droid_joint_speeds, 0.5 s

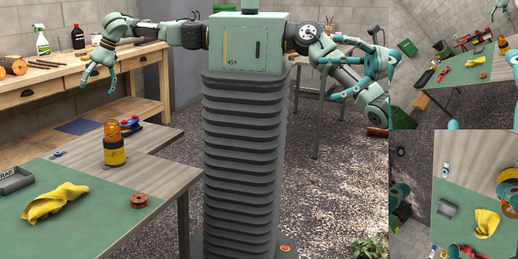R joints 85 105 -74 137 -145 115 110, 287 -537 281, 27 -35 -90, 50 85 -18, 125, tips 0 -71 147, 61 35 147, -61 35 147. L joints 35 45 16 99 -92 107 -165, 459 302 440, 28 -96 -7, -96 -28 -6, 142, tips 0 82 147, 71 -41 147, -71 -41 147. Torso joints 456. Base. Camera 1475 283 661, -87 -31 -38, -32 95 -2

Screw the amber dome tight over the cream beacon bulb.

[0.00, 0.01, -0.01, 0.01, 0.00, -0.01, 0.01, 0.12, 0.000, 0.000, 0.000, 0.000, 0.000, 0.000, 0.000, 0.000, 0.000, 0.00, 0.00, 0.00, 0.00, 0.00, 0.00, 0.00, 0.00, 0.000, 0.000, 0.000, 0.000, 0.000, 0.000, 0.000, 0.000, 0.000, 0.000, 0.000, 0.000, 0.000]
